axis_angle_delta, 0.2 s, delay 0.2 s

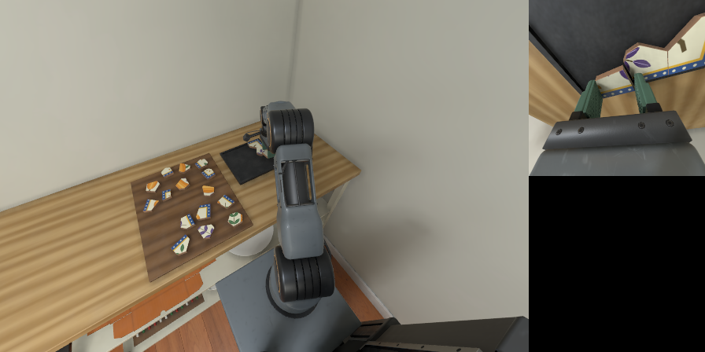R 563 -224 50, 0 0 -100, 99 -13 0, 52. Base. Camera 7 127 646, 56 -33 -76, -51 -86 0

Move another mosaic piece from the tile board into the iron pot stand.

position: 0.0 0.2 -1.0; rotation: -0.38 -0.61 0.70 0.3; gripper: 4.8
base: 0.0 0.0 0.0
